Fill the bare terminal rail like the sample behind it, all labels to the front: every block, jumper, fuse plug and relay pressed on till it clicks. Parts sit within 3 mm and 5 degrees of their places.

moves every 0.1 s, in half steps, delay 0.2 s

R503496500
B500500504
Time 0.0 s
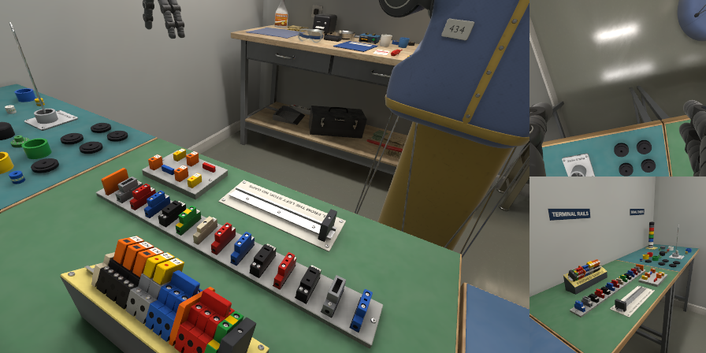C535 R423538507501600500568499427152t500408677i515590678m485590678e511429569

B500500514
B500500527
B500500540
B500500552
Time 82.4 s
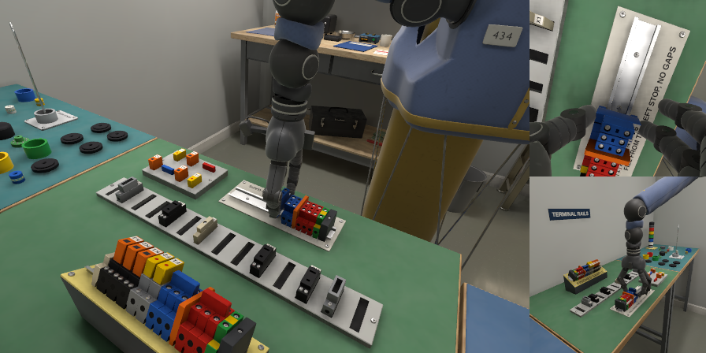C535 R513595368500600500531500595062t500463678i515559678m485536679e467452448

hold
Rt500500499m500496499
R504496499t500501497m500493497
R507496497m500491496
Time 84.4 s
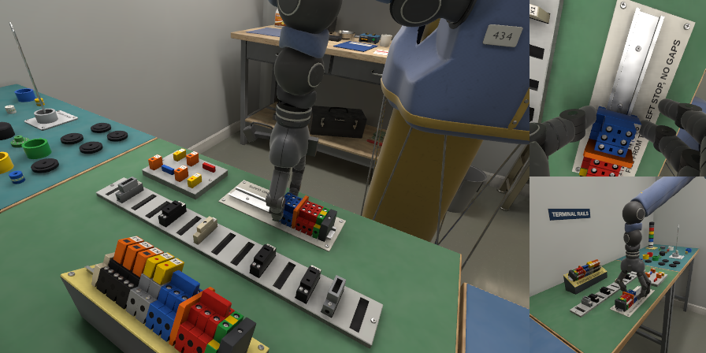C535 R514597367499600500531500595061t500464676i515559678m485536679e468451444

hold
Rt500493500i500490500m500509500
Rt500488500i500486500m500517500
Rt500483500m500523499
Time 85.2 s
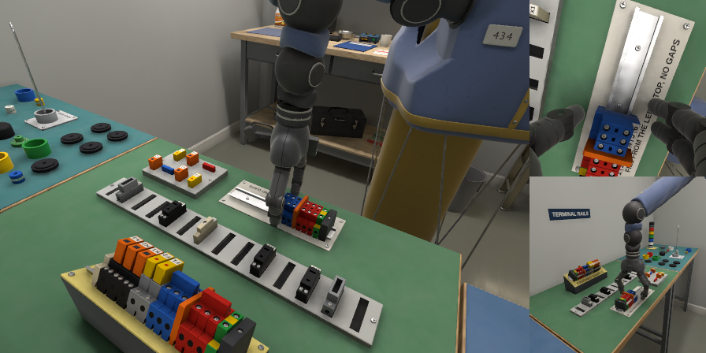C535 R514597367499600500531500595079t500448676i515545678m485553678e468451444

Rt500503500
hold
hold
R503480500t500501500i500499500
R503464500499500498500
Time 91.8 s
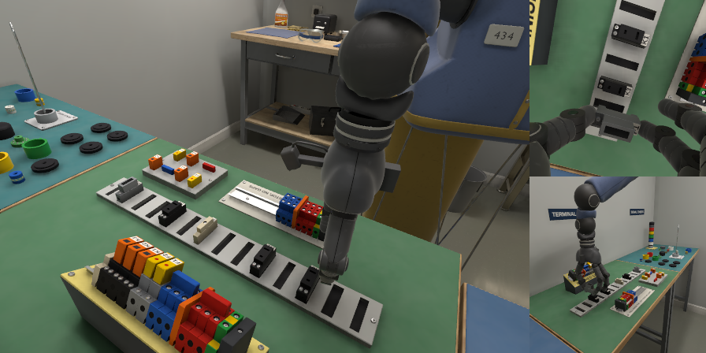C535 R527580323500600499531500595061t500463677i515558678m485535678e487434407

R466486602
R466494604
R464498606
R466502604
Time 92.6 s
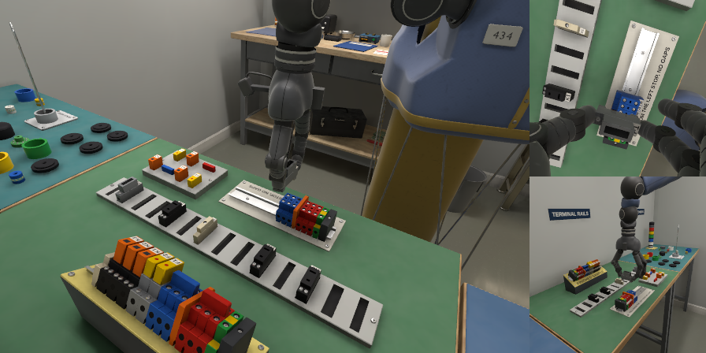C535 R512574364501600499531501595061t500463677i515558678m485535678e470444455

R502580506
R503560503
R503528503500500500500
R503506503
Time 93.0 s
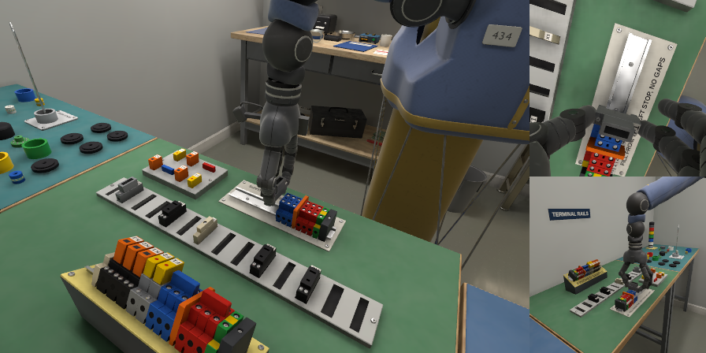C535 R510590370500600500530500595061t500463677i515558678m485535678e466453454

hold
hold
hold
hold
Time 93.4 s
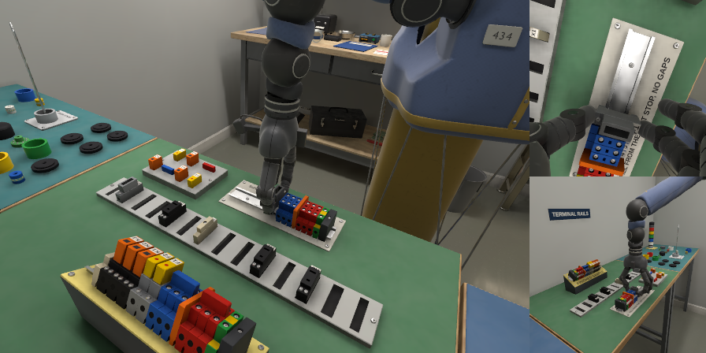C535 R510594370500600500530500595061t500463677i515558678m485535678e466455453

R502496499
hold
hold
hold
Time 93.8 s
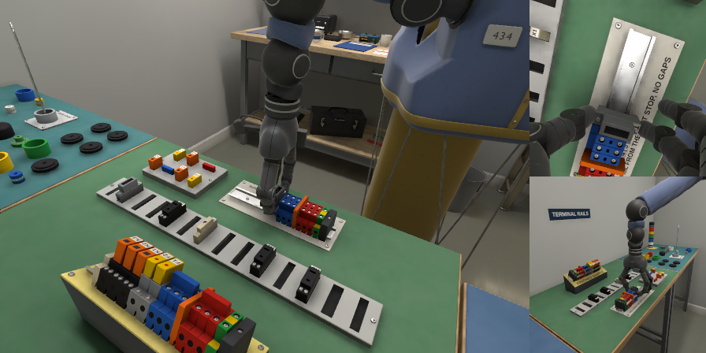C535 R510594370500600500530500595061t500463677i515558678m485535678e466455453

R506498498
R509500495502500499500
R509502495
R506504498
R504504499
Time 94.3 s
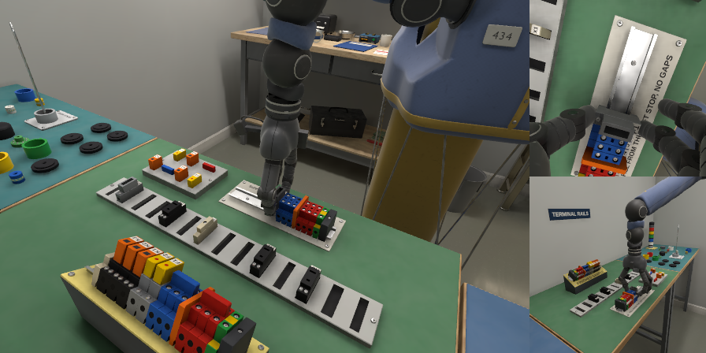C535 R510595369500600501530499595061t500463677i515558678m485535678e466454451

R504504499
R504502499
R503502500
hold
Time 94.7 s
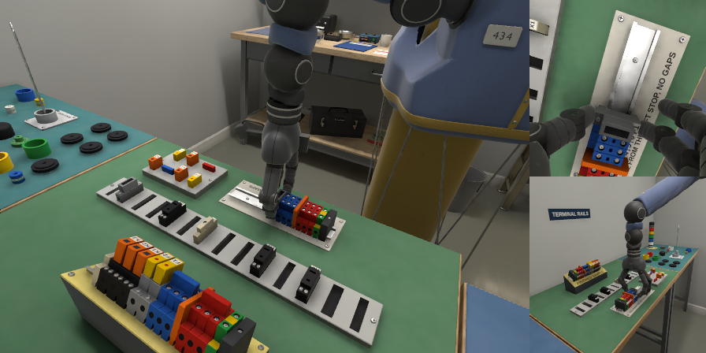C535 R511596369500600501530499595061t500463677i515558678m485535678e466454449

hold
hold
Rt500488500i500486500m500513500
Rt500480499m500520499
Rt500474498m500524499
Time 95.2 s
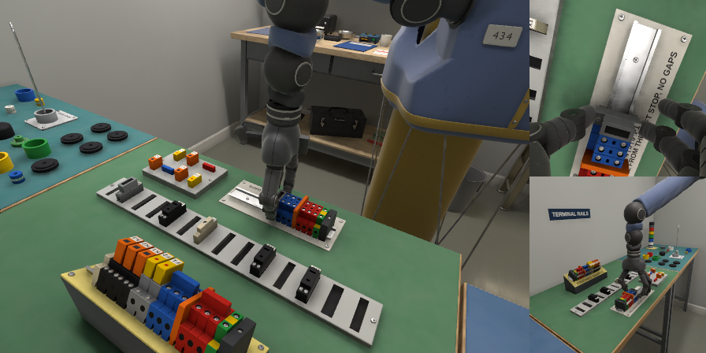C535 R511597369500600501530499595061t500463677i515558678m485535678e466454449

Rt500491500m500511500
Rt500505500m500496500
Rt500511501m500490500
Rt500509501m500491500
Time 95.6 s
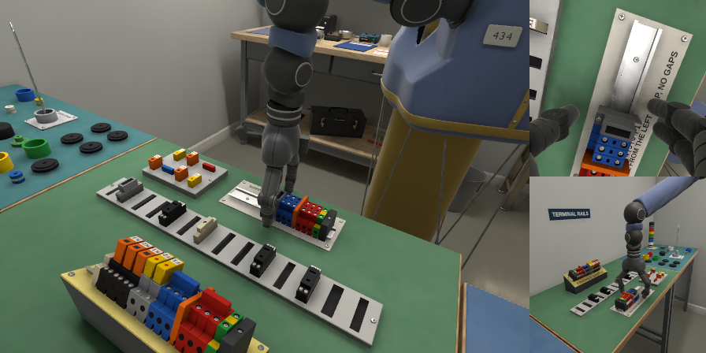C535 R511597369500600501530499595085t500443676i515545678m485555678e466454449

Rm500495500
Rt500502500
hold
hold
hold
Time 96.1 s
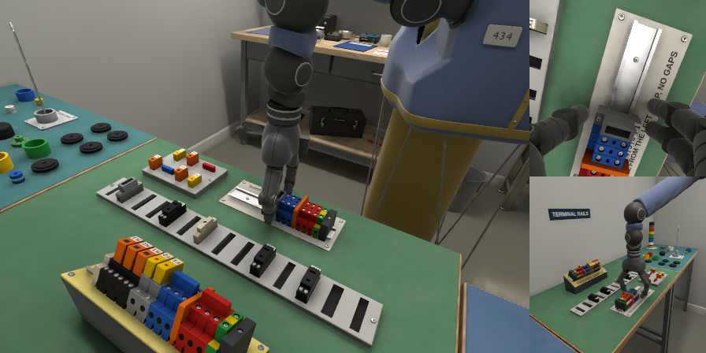C535 R511597369500600501530499595069t500454677i515545678m485545678e466454449

hold
R503496503
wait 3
R503480500500502500500m500499500
R503462500
R499452496498502501500
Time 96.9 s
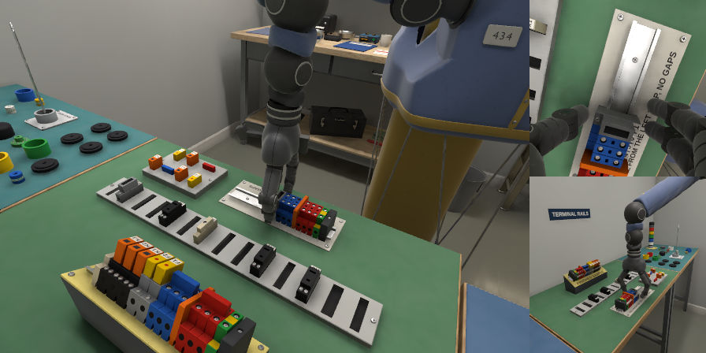C535 R511597369500600501530499595069t500454677i515545678m485545678e466454449

R494452489498502501500
R486468473
R479486458
R480498459
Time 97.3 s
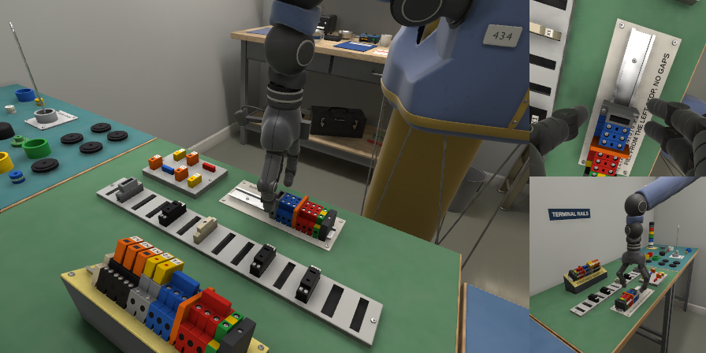C535 R510588368500600500532500595068t500454677i515545678m485545678e467451453

R485504471
R493510485
R500514497
R503516500
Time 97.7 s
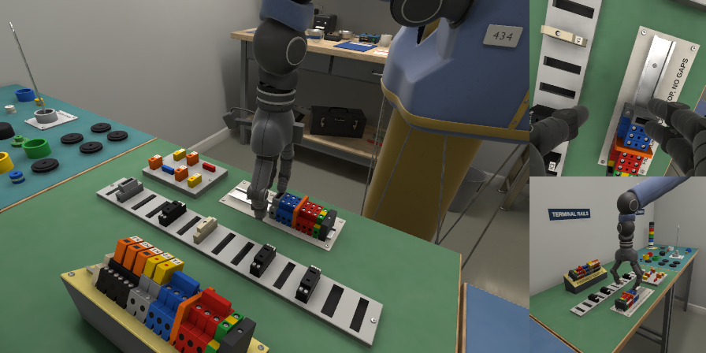C535 R506588360500600501532499595068t500454677i515545678m485544678e469448446

R503522500497502500500
R503524500m500500502
R503526500
Rm500499504
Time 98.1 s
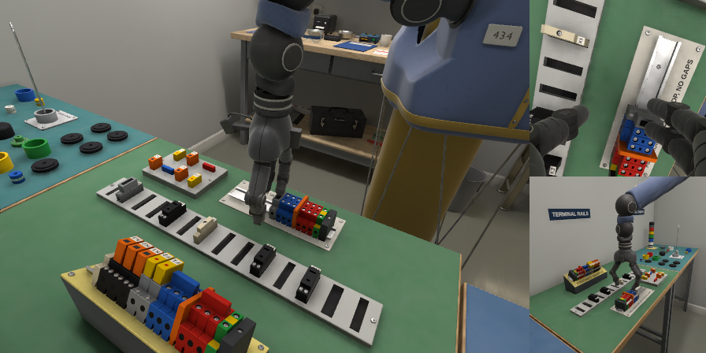C535 R506589359501600502532498595068t500454677i515545678m485545676e469448444

hold
Rm500498505
hold
R503516503t500498500i500502500m500500506
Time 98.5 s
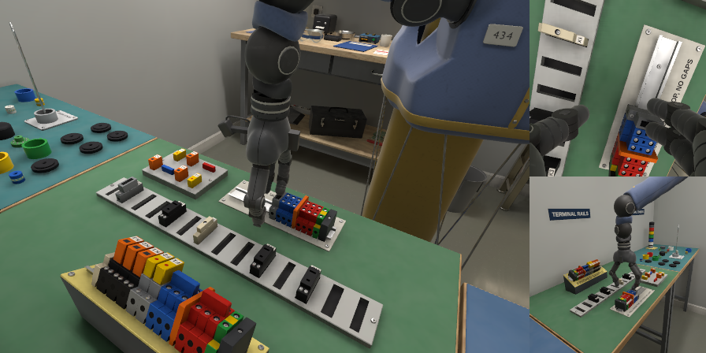C535 R506590359503600504532496595069t500454677i515545678m485546675e469448442

R499484506e490518539
R491452508e492508557
R463440514m500500501e490510574
R433444523m500500498e489518578
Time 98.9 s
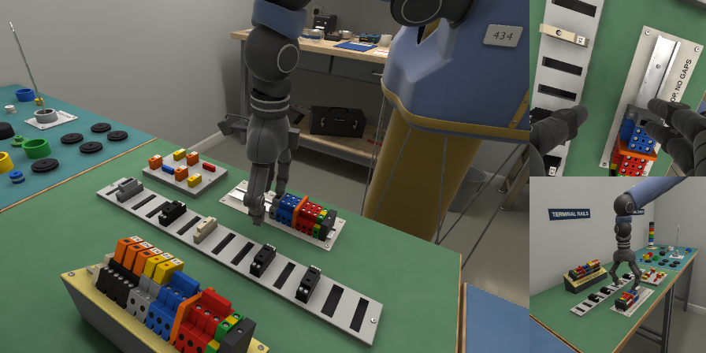C535 R505588359503600503532496595071t500453677i515546678m485546680e469448444

R413470526m500500497e487532570
R406490527e488536558
R403498526e490534549
R402498528e501506533
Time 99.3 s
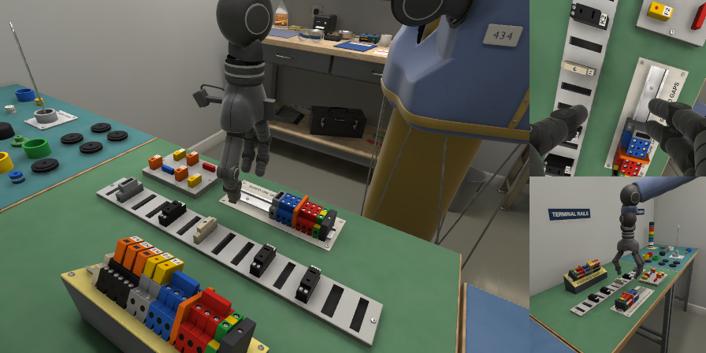C535 R492579362502600499532500595071t500452677i515546678m485546679e467451460

R402496528e509480521
R402494528501500504500
R404496528
R402498528
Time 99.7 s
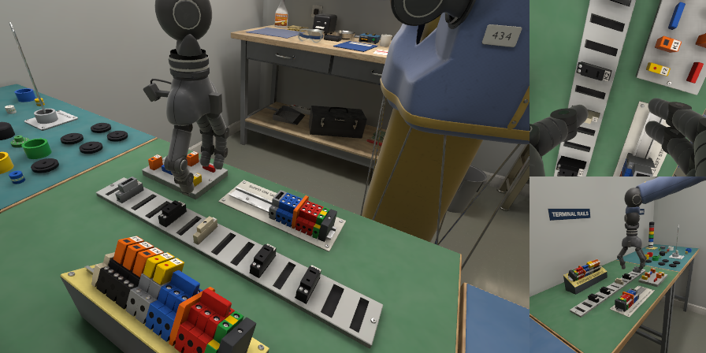C535 R471579367502600500532500595072t500452677i515546678m485546678e466453469

R400502529
R402506528
R410516526
R418524522
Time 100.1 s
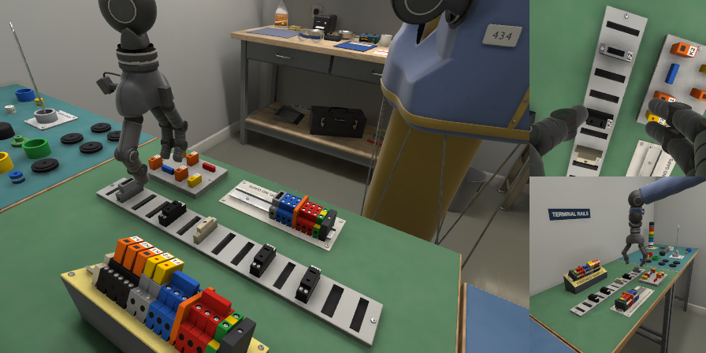C535 R450579372501600500532500595072t500452677i515546678m485546678e467454473

R444534517
R472536510
R494520505
R503504503
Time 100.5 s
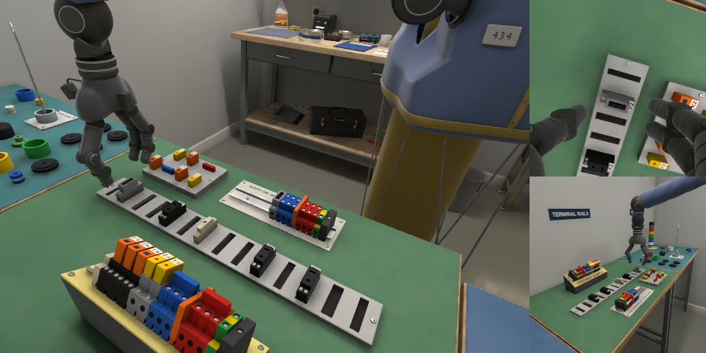C535 R432585376501600500532500595072t500452677i515546678m485546678e465457473

R504496502
hold
R503500500
R503518500
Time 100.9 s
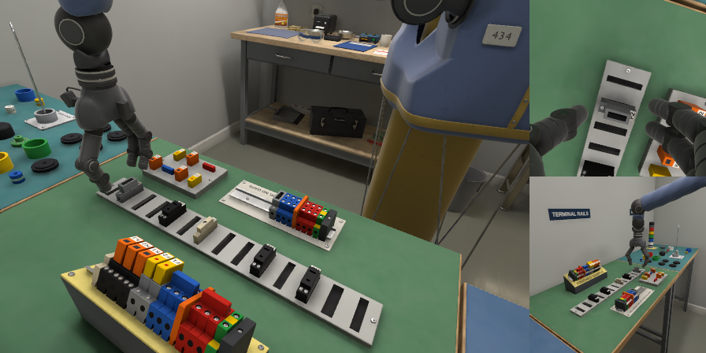C535 R431588377501600500532500595072t500452677i515546678m485546678e465458473

R504536502
R504542502
R503536500
R501518502
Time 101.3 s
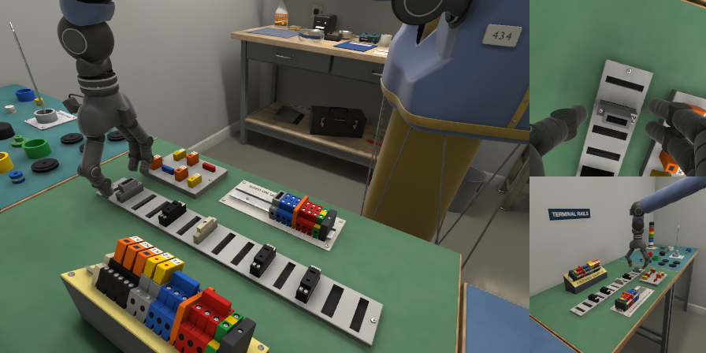C535 R431593377501600500532500595072t500452677i515546678m485546678e464461472

hold
hold
R504496502
Rt500512500i500512500m500489500
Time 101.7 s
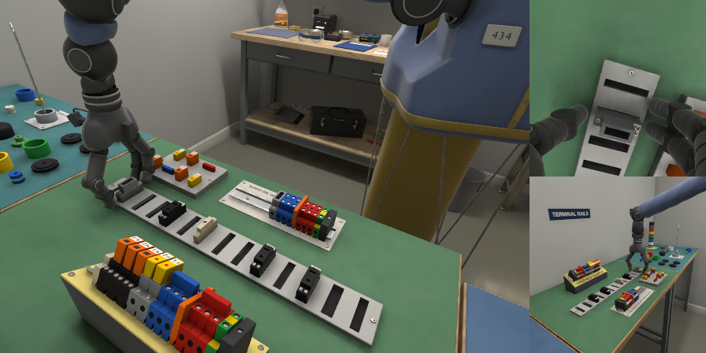C535 R431598377500600500532500595072t500452677i515546678m485546678e463464471

Rm500487500
Rm500488500
hold
Rt500503500m500493500
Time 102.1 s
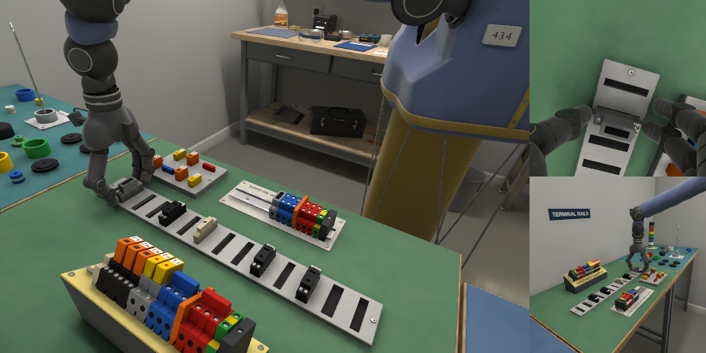C535 R431598377500600500532500595064t500460677i515554678m485539678e463464471

Rt500505500m500489499
Rt500506500m500486498
Rt500507499m500483496
Rt500508498m500481495
Rt500510497m500480493
Rt500512496m500480493
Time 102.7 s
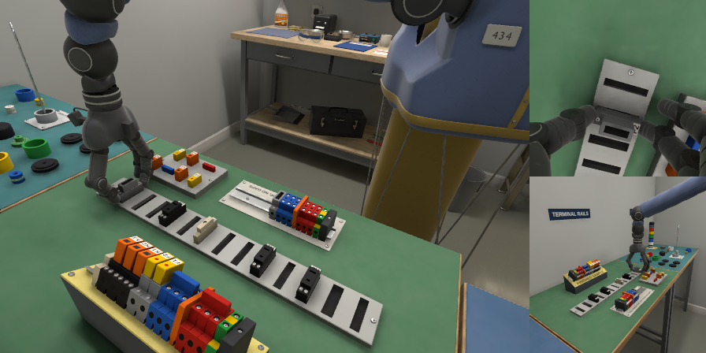C535 R431598377501600500532500595061t500462678i515558678m485534679e463463471

hold
hold
R503476500
R506456501
